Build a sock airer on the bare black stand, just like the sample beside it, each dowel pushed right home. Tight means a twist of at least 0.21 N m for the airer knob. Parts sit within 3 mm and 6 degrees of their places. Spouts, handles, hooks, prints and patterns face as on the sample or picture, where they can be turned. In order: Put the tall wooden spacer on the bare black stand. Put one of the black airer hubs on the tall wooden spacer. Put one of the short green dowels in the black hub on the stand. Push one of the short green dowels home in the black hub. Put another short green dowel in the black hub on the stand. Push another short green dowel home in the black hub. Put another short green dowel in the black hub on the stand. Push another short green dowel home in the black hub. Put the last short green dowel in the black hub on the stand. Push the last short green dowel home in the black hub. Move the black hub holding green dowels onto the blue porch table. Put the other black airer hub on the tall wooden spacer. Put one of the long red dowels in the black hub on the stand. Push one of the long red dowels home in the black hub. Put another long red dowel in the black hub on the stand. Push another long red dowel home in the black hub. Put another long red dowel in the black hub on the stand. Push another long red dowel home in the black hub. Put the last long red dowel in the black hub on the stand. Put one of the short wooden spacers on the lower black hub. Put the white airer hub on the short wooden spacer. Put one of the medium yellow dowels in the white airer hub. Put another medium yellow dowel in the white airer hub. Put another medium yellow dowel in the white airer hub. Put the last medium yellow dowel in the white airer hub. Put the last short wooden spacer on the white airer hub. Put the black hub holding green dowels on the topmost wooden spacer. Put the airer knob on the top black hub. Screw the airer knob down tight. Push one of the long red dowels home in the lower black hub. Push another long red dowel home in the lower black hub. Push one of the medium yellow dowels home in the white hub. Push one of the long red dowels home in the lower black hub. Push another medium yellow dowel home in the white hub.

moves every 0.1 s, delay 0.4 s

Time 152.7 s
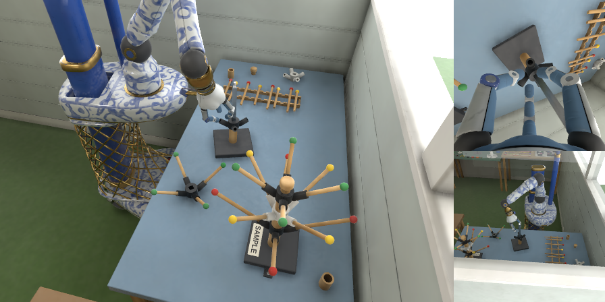C545 R496662453528591530569459560026t500482646i520512647m481511647e458568503

R517506560498517509500t500494502
R525508557498516508500t500492503
R529509557498515508500e507503526
R531511555497514507500e519508535
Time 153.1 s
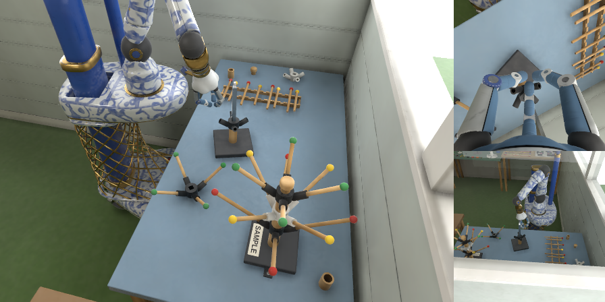C545 R489664475521596520591473532006t500490643i510506642m490505642e443559518

R532513555497514506500e525513541
R531516554497514506500
R531519553497514506500
R531523550497513505500
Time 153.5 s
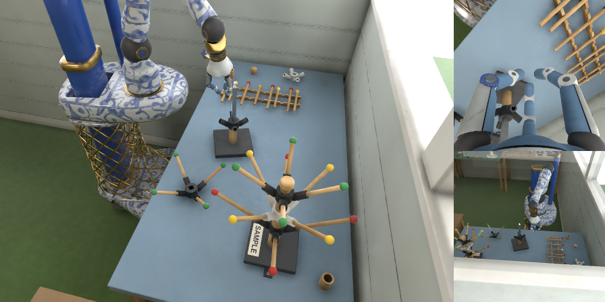C545 R498667497514598514598485513020t500482646i516509646m484509646e437557527

R528526546498512504500
R524527538498510503500e523530534
R518525528498507502500e519527527
R511520517499504501500e513518515
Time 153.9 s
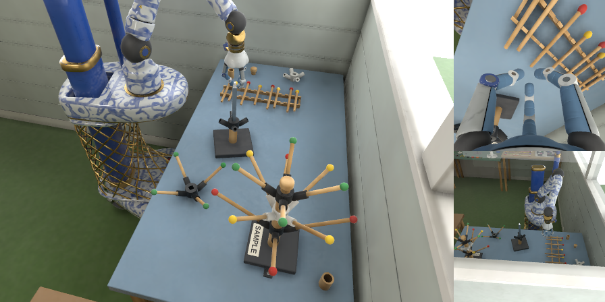C545 R513675522505600505599496491021t500481646i516509646m484509646e448564546

R505514508e508510506
R502507502501501500500e504504502
hold
hold
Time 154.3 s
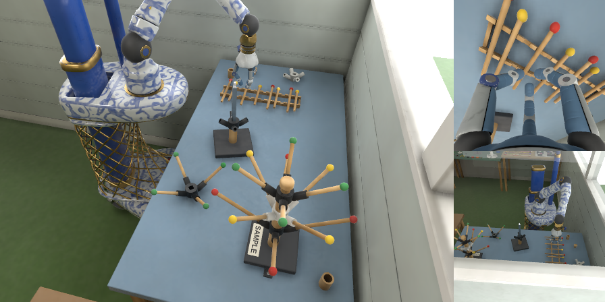C545 R521686537500600500598500478021t500481646i516509646m484509646e458577561

R500500500
hold
hold
R501505500500500499500
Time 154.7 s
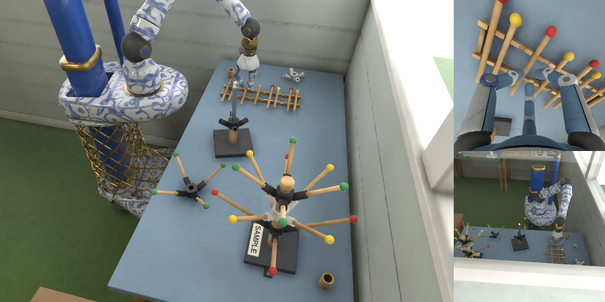C545 R522688538500600501597501477021t500481646i516509646m484509646e460580563

R501511501500501499500
R500514501
R500514500501500499500
R500512500
R500510500500500500500
R500506500
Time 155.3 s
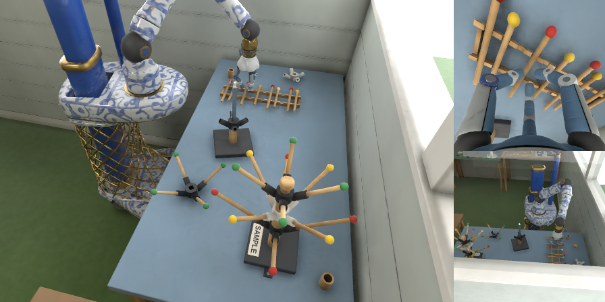C545 R523690538501600501597500476021t500481646i516509646m484509646e461581563

hold
hold
Rt500502500i499499500m502499500
Rt500505500i497498500m503498500
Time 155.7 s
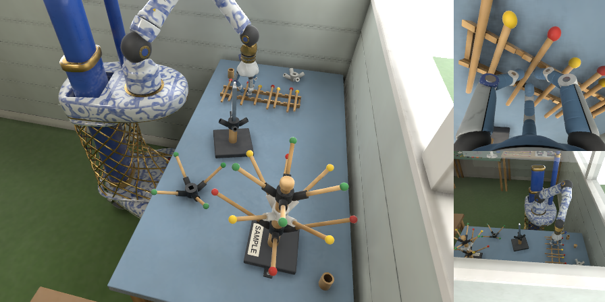C545 R523696539501600502597499476021t500481646i516509646m484509646e464583563

Rm504498500
Rt500499500i497498500m504498500
Ri496498500m504498500
Rm504497500
Ri496498500m504497500
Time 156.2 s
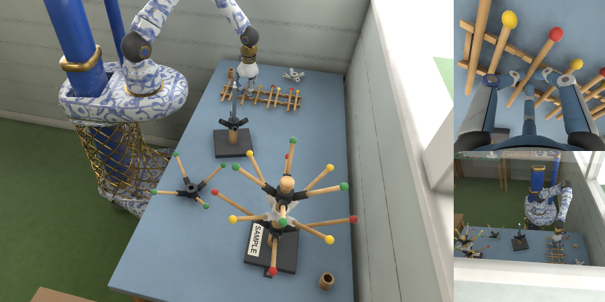C545 R523697539501600502597499476018t500483647i515508646m485509646e464583563

Ri496498500m504497500
Ri496497500m504497500
Ri496497500m500500499
Ri495497500
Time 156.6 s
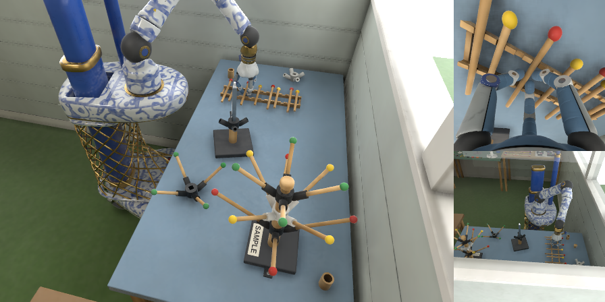C545 R523697539501600502597499476012t500482647i511506646m490506647e464583563

Rt500507497i493495495m508495495
Rt500514494i486491489m517490490
Rt500518491i480488484m522487485
hold
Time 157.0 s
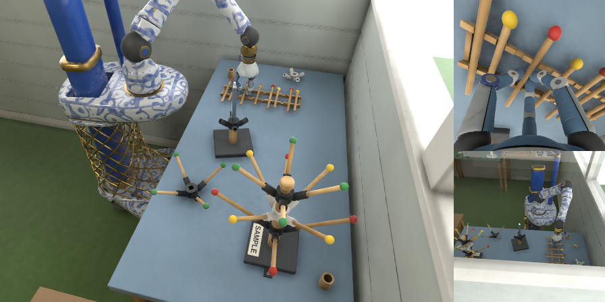C545 R523697539501600502597499476009t500481647i507505647m492505647e464583563

Rt500517491
hold
hold
R500494500
